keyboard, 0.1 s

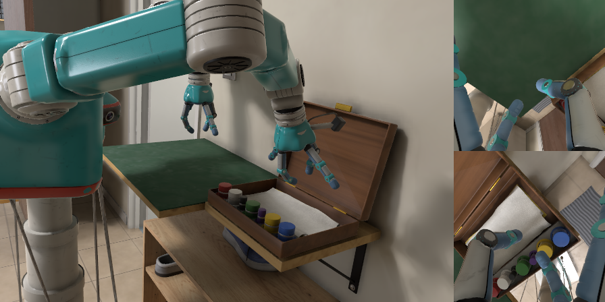R 178 268 768, 32 93 18, -79 36 -50, 28, tips 0 -21 123, 97 0 108, 0 21 123, -96 0 109. L -60 259 1072, 4 100 3, 85 -5 52, 28, tips 0 21 123, 96 0 108, 0 -21 123, -96 0 109. Base. Camera 427, 2 29 96, 100 -8 0

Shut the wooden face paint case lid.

R> a2 r1 s1 L> a4 r1 w2 j1
